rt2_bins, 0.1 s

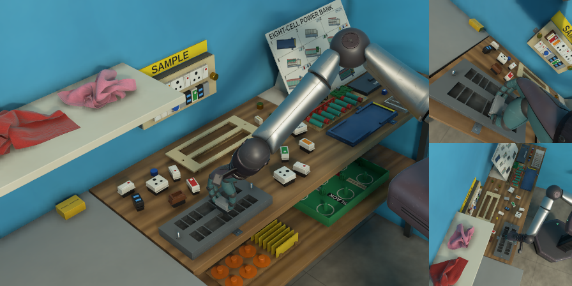R 457 440 85, -2 -1 -100, 98 20 -2, 39, tips 15 20 124, 24 75 126, 6 75 125, -10 43 56, -22 42 51. Base. Camera -631 1036 1148, 72 -38 -57, -50 -86 -5

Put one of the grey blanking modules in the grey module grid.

0 128 128 124 128 128 128 190 128 128 128 128 128 128 128 128 128 128 128 128 128 128 128 128 128 128
